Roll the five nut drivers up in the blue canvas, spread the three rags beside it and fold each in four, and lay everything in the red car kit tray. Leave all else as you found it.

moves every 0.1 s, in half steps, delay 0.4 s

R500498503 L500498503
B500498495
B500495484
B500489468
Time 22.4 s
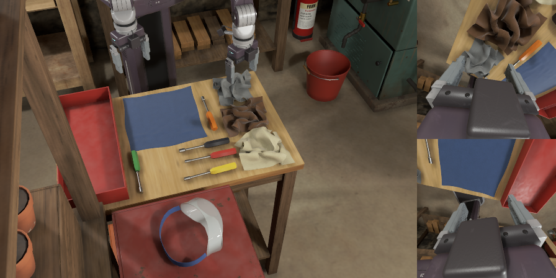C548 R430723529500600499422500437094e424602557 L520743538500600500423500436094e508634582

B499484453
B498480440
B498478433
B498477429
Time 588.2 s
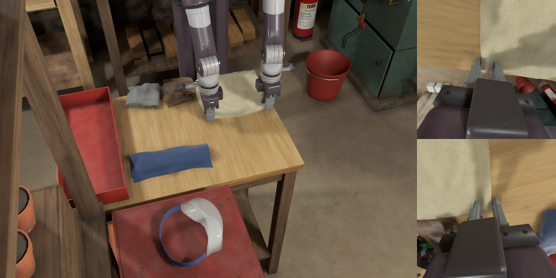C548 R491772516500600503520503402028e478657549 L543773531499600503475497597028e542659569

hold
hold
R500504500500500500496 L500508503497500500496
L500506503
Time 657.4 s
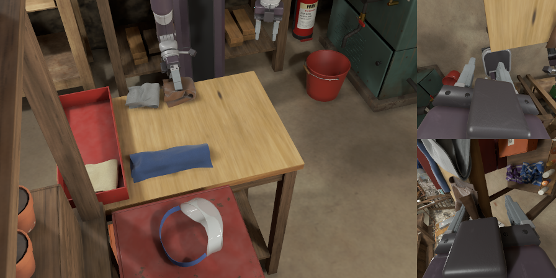C548 R461780557520557420486582555081e452681585 L543731575496600494400496509049e542613613

R497500510
R498500512
R499498510
R498498509
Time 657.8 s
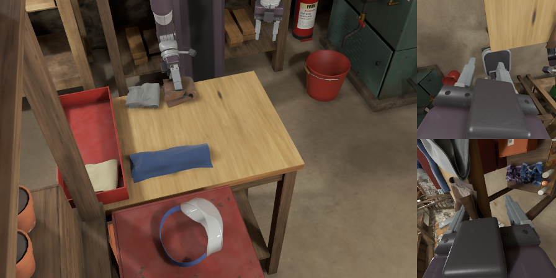C548 R461780558520557420486582555081e451681586 L543731575496600494400496509049e542613613

R499500507
R499500507
hold
hold
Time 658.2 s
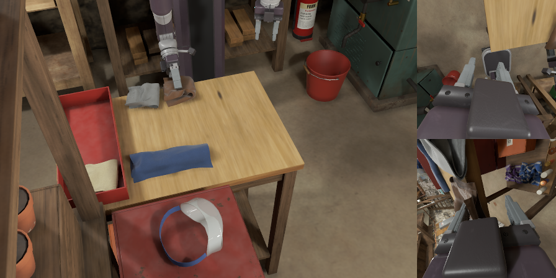C548 R461780560520557420486582555081e451682586 L543731575496600494400496509049e542613613

hold
hold
hold
hold
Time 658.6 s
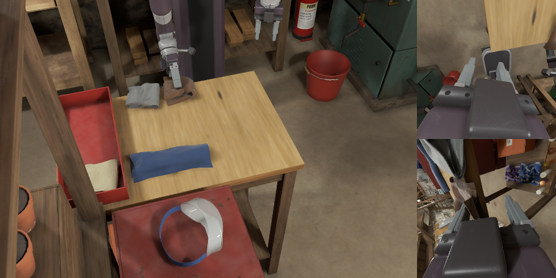C548 R460780561520557420486582555081e451682586 L543731575496600494400496509049e542613613

R500486500498500499497
R498476499494502498500
R497476497490502497493
R498480496487500497500
R497484495486500498493
R498486496487500497500
R498484499490500497494
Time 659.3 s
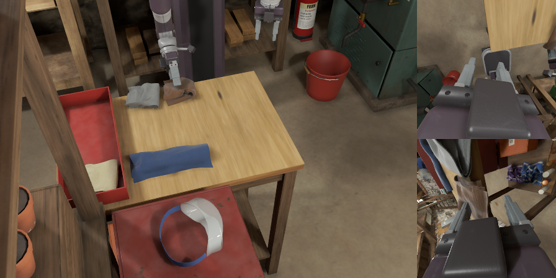C548 R460777561520555419487584553070e450681586 L543731575496600494400496509049e542613613

R500482500491500498500
R500482500493500499494
R500482500
R500482503498500499494
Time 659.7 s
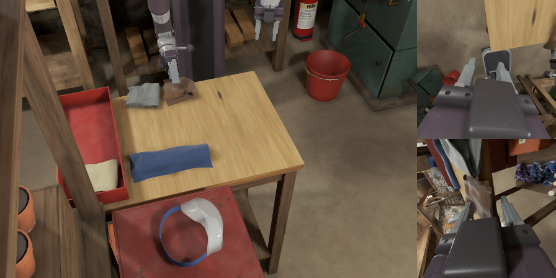C548 R460774560521547414489589545057e449682587 L543731575496600494400496509049e542613613

R500482503
R499484504500500500492
R500486503
R500488500499500502497
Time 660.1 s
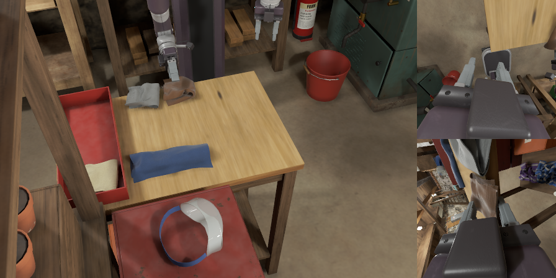C548 R459770559522543412490590542045e448682587 L543731575496600494400496509049e542613613

R501490498499500502492
R503492497
R502494494
R501496493
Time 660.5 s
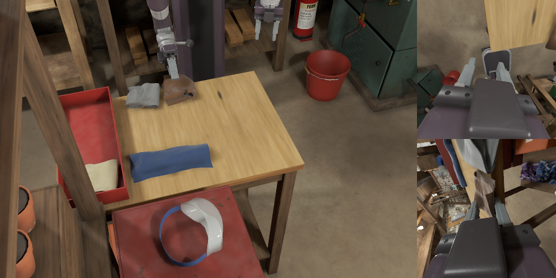C548 R459768560522543412490590542034e448679587 L543731575496600494400496509049e542613613

R502498494
R502500494
R502500491
R501498493
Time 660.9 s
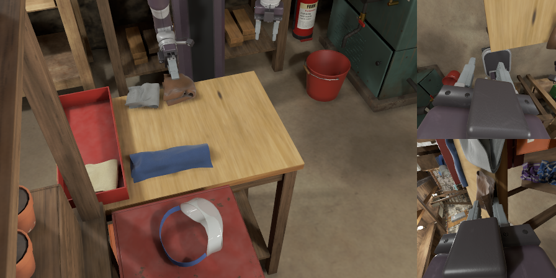C548 R460766558521543412490590542029e449677587 L543731575496600494400496509049e542613613

R502498494
hold
hold
hold
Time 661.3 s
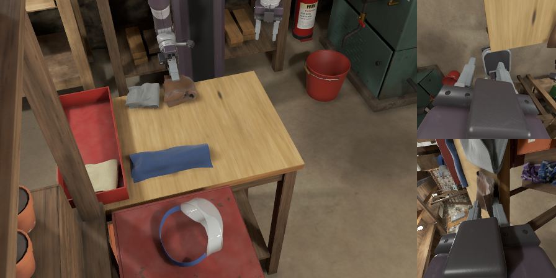C548 R460766556521543412490590542029e449677586 L543731575496600494400496509049e542613613

hold
R500502503500500500491
R499504504
R499506504
R499506504500500500492
R499506504
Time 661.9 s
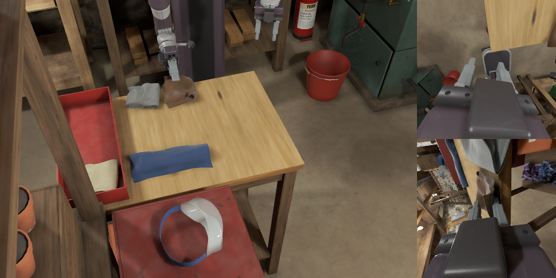C548 R460766556521543412490590542029e450677586 L543731575496600494400496509049e542613613

R499506504500500500495
R499504504
R499502504500500500497
R500500503
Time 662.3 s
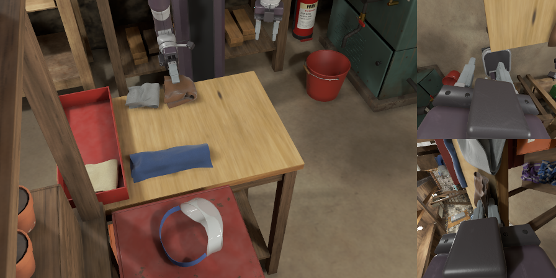C548 R460768556521543412490590542012e449678586 L543731575496600494400496509049e542613613

hold
hold
hold
hold
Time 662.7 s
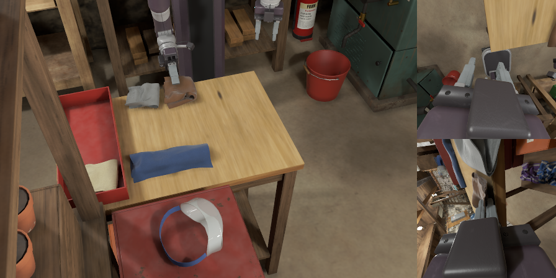C548 R460769557521543412490590542006e449680587 L543731575496600494400496509049e542613613

R502494501
R503488500498500499500
R506484500
R506480500
R504476498497500500500
R504474495
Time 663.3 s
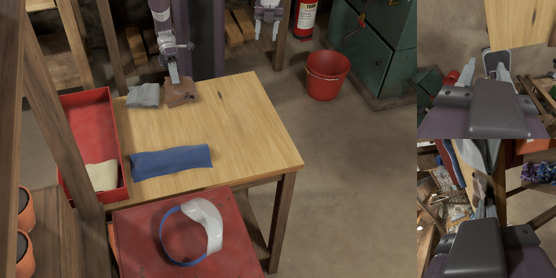C548 R460769557521543412490590542006e449679587 L543731575496600494400496509049e542613613

R504472495496500499500
R503470497
R501466496496500499500
R501464496496500499500
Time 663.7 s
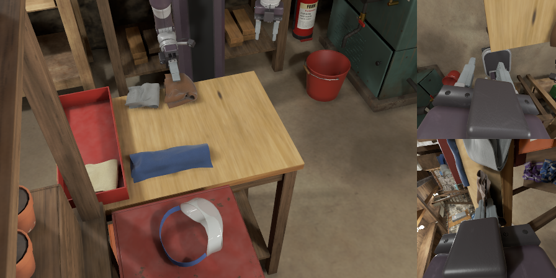C548 R461765556522542412490591541006e451676586 L543731575496600494400496509049e542613613

R501464493494500498500
R502462491494500498500
R502460494493500499500
R502460494
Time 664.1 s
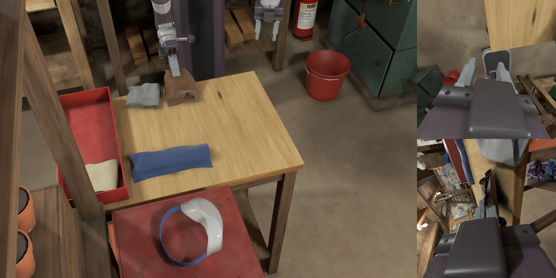C548 R462758555522540411491592538006e451671586 L543731575496600494400496509049e542613613

R501458493496500499500
R501456490494500498500
R501454490493500499500
R499450489493500499500
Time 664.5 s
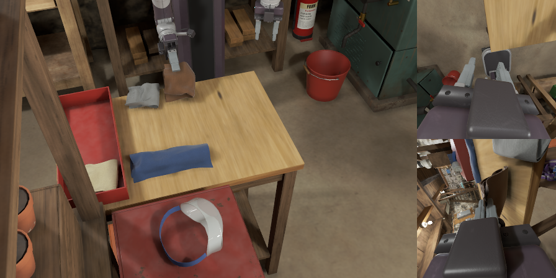C548 R462750553522536409491593535006e451665586 L543731575496600494400496509049e542613613

R498450490494500498500
R496450489494500498500
R499454489494500498500
R498460490493500499500
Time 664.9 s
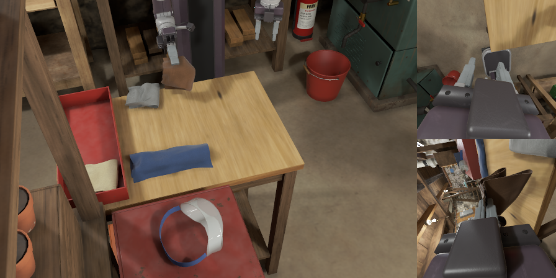C548 R462741551522533408492595532006e451657586 L543731575496600494400496509049e542613613

R498468493
R498478496496500499500
R498488499
R499494502
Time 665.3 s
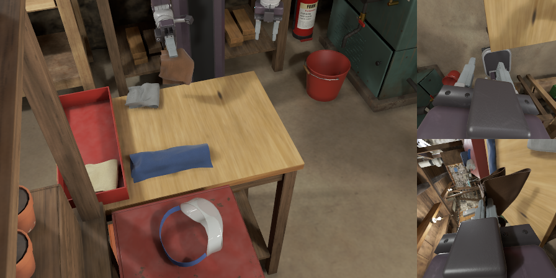C548 R461731548523529407494596528006e450649587 L543731575496600494400496509049e542613613

hold
R502498501
hold
hold
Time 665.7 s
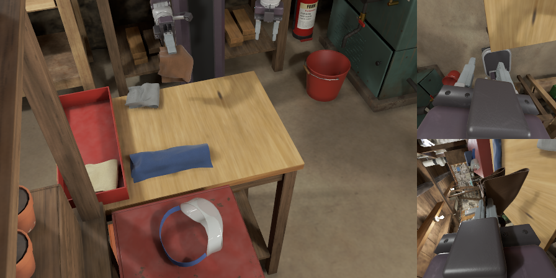C548 R461727547523527406494596526006e449645588 L543731575496600494400496509049e542613613

hold
hold
hold
hold
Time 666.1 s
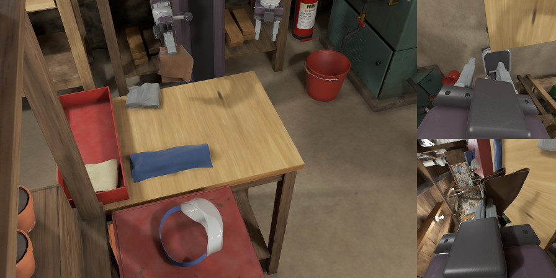C548 R461727547523526406494596526006e449645588 L543731575496600494400496509049e542613613

hold
hold
hold
hold
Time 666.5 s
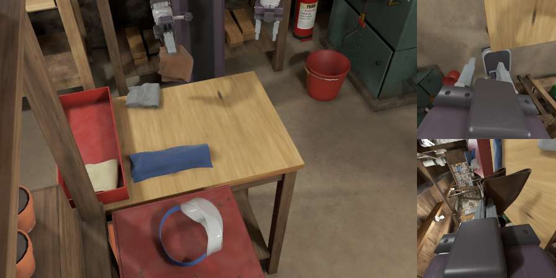C548 R461727547523526406494596526006e449645588 L543731575496600494400496509049e542613613

hold
B501496500
B503487500
B505476500
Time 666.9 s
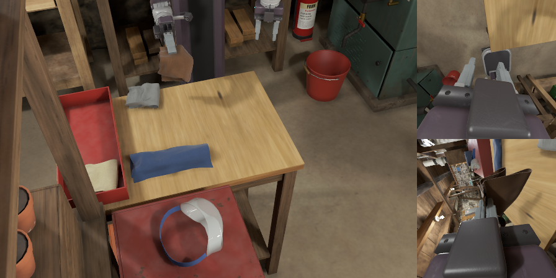C548 R461727547523526406494596526006e449645588 L543731575496600494400496509049e542613613

B507465500
B510455499
B512447499
B512442499
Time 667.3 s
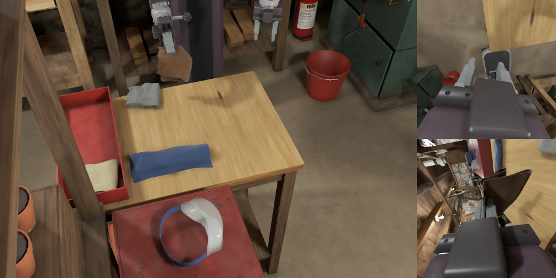C548 R459727546523526406493596526006e447645587 L541731574495600494400496509049e540613611

B513438499
B514435499
B515434500
B514435500
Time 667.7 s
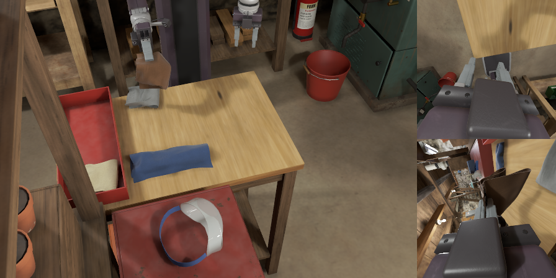C548 R439727536523526406494596526006e430645578 L521731564496600494400496509049e523614603

B513439499
B512444499
B511451499
B509459499
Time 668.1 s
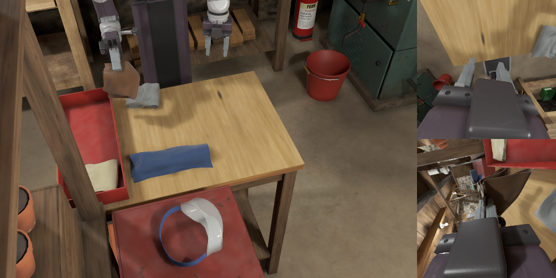C548 R414727524523526406494596526006e405645566 L495731552496600494401496509049e498613590

B507467500
B504478500
B502490500
hold
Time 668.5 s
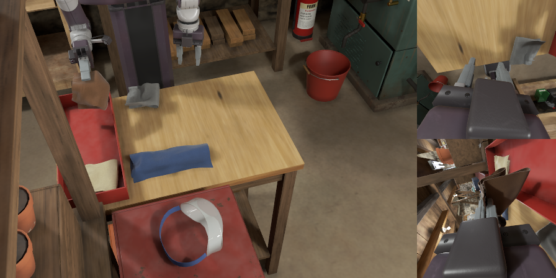C548 R391727513522526406494596526006e382645555 L473731541496600494401497510049e475613579

hold
hold
hold
hold
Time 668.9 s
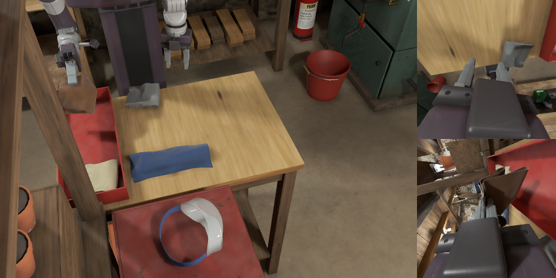C548 R384727510523526406494596526006e373645550 L466731537496600494401497510049e466613575

hold
hold
hold
hold
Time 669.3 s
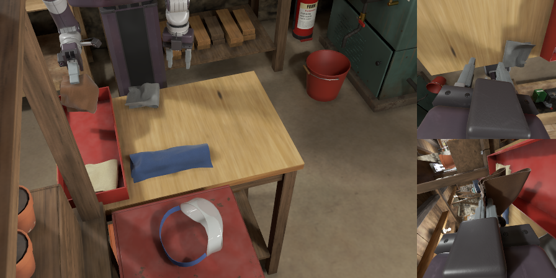C548 R385727510522526406494596526006e373645550 L467731537496600494401496510049e466613575

hold
hold
hold
hold
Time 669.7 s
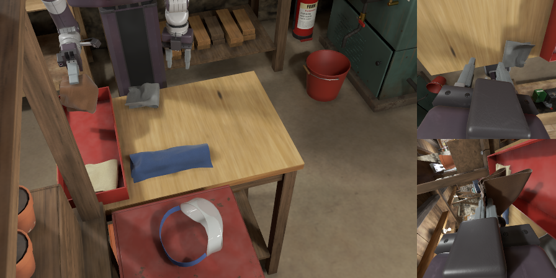C548 R385727510522526406494596526006e373645550 L467731537496600494401496510049e466613575

hold
R505498491500496500500
R507500480500494500500
R510500469500490500500
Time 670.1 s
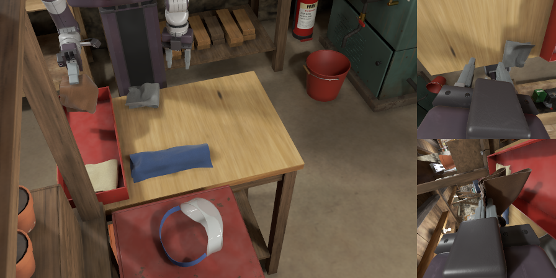C548 R385727510522526406494596526006e373645550 L467731537496600494401496510049e466613575

R514500462503488500500
R516502456503486500500
R517502455502486501500
R519502453502484501500
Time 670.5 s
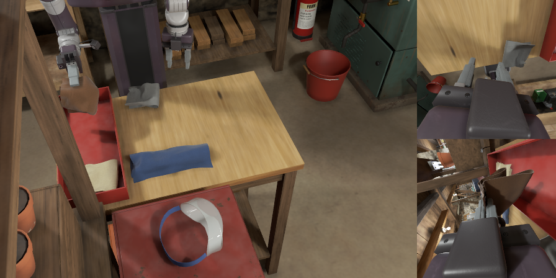C548 R386727507525526407493596526006e372645550 L467731537496600494401496510049e466613575

R519504453504482501500
R519504453504484501500
R519504456503484503500
R518508457503484503500
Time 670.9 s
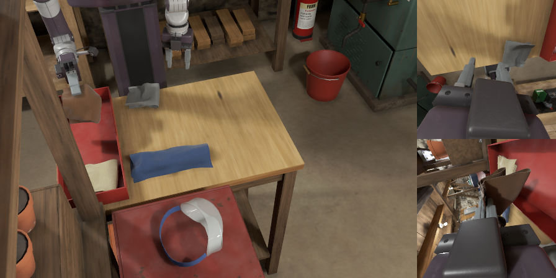C548 R389728496534528410490596526006e370643548 L467731537496600494401496510049e466613575

R518514457504482501500
R518520457506482502500
R519524459506482502500
R516530466505484504500
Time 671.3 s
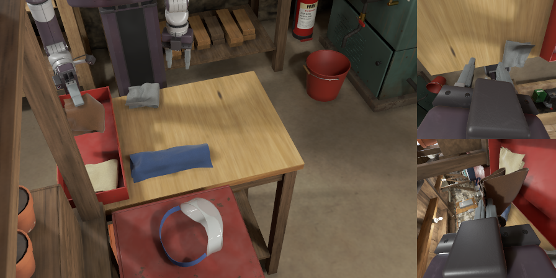C548 R393730486545531416485595527006e368644545 L467731537496600494401496510049e466613575

R511534475506488505500
R507542485506492505500
R506548492506494505500
R503532497
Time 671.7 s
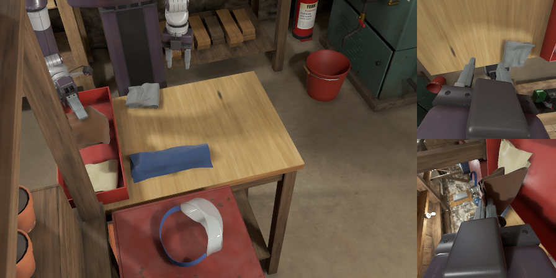C548 R397735476555535424480594528006e366648542 L467731537496600494401496510049e466613575

R500510503
R499498504502500501500
hold
R502496501
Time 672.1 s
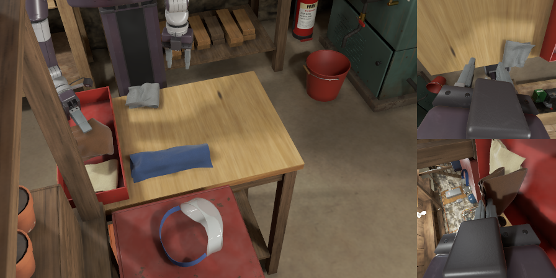C548 R398744472558540429475592531006e366656539 L467731537496600494401496510049e466613575

hold
hold
hold
hold
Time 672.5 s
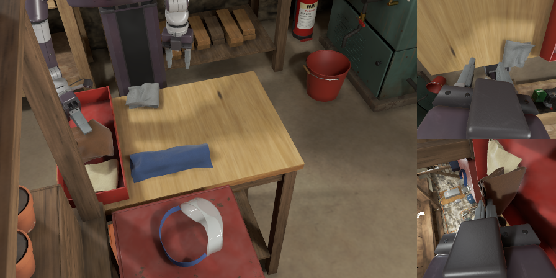C548 R398745473558541429474591532006e366657538 L467731537496600494401496510049e466613575

hold
R499506510502502501500
R498514514502504501500
R497520519503506503500
R496524523505508504500
R496522526505510504500
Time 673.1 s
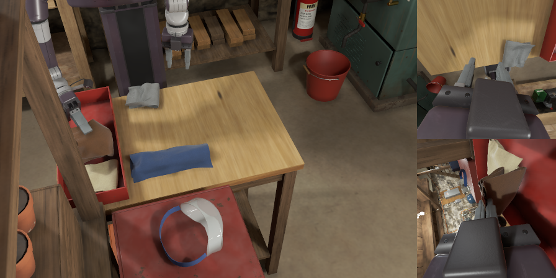C548 R398745472557541429474591532006e366657538 L467731537496600494401496510049e466613575

R496520523503512505500
R496522526506514505500
R496520526506514505500
R495522527506514505500
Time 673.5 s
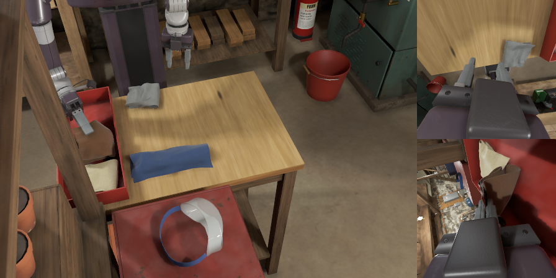C548 R398750476553544428474590536006e367658539 L467731537496600494401496510049e466613575

R494522529509516505500
R493526530510518506500
R492528535510518506500
R492530538513518506500
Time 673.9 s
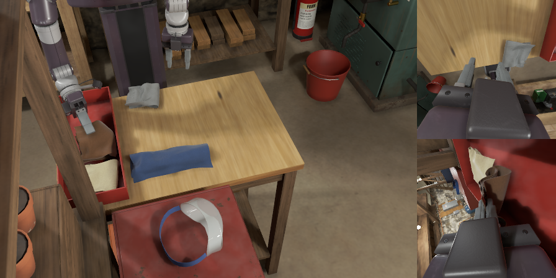C548 R397754481544549424475587542006e370659540 L467731537496600494401496510049e466613575

R492526535513518506500
R491522532515518507500
R493520530516516506500
R495514525515512504500
